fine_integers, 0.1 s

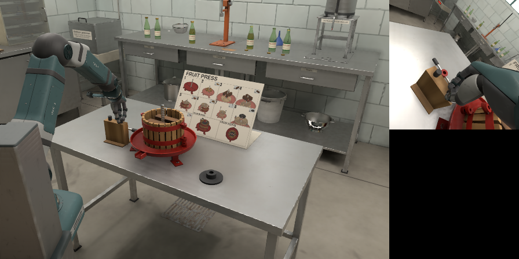R 677 -97 123, 0 0 -100, 98 -18 0, 11, tips 15 31 125, 21 57 125, 4 59 125. Base. Camera -631 -428 716, 90 0 -44, 0 -100 1
67659,-9734,12341,-24112,-20078,36,1149,1497,3132,12477,2086,5657,12532,416,5904,12535,0,0,0

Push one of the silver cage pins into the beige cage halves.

67648,-9740,12326,-24091,-20084,18,0,1597,4332,12177,2086,5057,12332,416,5804,12435,5,0,6
